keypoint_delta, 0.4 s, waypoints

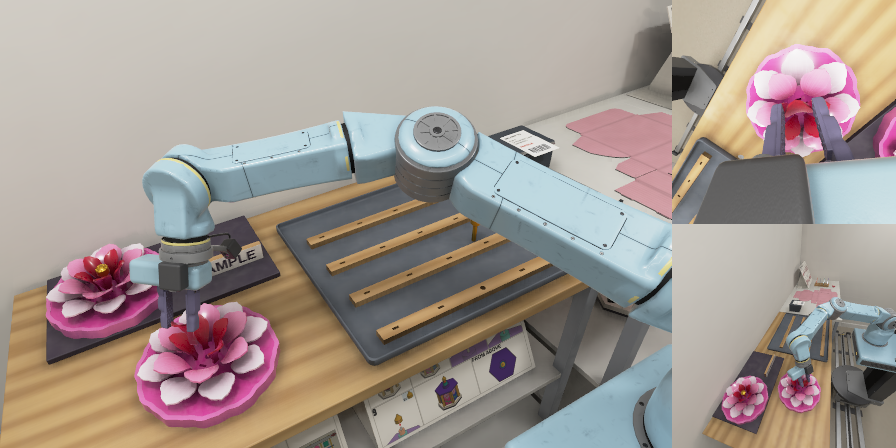R -242 480 452, -10 90 -42, -97 0 23, 29. Base. Camera 615, -5 59 81, 100 8 0

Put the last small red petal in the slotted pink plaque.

R500525500490502505509502501
